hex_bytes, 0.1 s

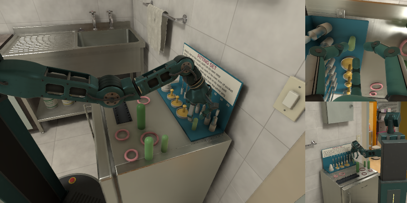R 190 487 534, 4 100 -1, -99 4 10, 36, tips 0 -27 152, 23 13 153, -23 13 152. Base. Camera 588, 1 61 79, 100 -2 0

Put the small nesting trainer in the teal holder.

8B68B37BB7ED7FA81CC09800800800800800800800800800800800800
